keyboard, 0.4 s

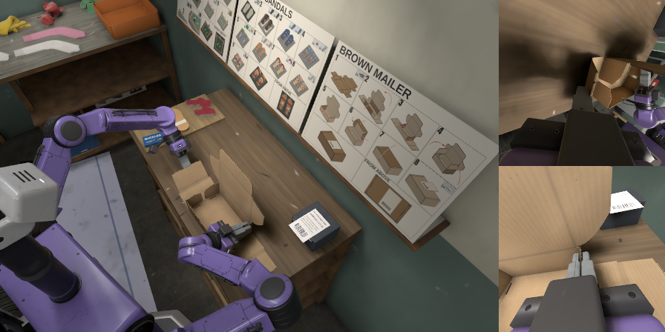R -27 1001 536, 73 40 56, 60 3 -80, 6. L -240 998 777, 36 79 -50, 46 -62 -64, 0. Base. Camera 1884, -1 78 62, 100 1 0

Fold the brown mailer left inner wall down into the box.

R> x6 L> d1 r1 s1 z54
